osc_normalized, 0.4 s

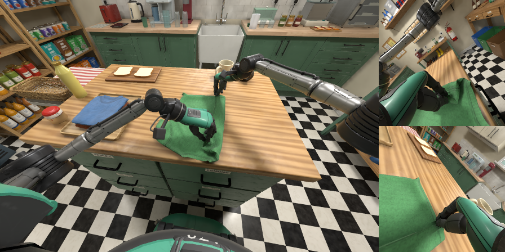R 683 -42 933, 6 6 -100, 79 61 8, 0, tips 17 45 125, 23 54 127, 8 49 126, -13 47 122, -28 49 109. L 395 -3 939, 4 -27 -96, -14 95 -27, 0, tips 16 -38 125, 22 -51 126, 6 -50 125, -12 -47 122, -27 -49 109. Base. Head 9 43. Camera 129 12 1308, 64 11 -76, 15 -99 -2

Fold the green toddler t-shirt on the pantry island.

[0.000, 0.013, -0.042, -0.019, 0.020, -0.001, 1.00, 0.000, 0.000, 0.000, 0.000, 0.000, 0.000, 0.000, 0.000, 0.000, 0.000, 0.000, 0.000, 0.000, 0.000, 0.000, 0.005, 0.018, -0.029, 0.055, 0.009, 0.000, 1.00, 0.000, 0.000, 0.000, 0.000, 0.000, 0.000, 0.000, 0.000, 0.000, 0.000, 0.000, 0.000, 0.000, 0.000, 0.000, 0.000, 0.000, 0.000, 0.000, 0.000]
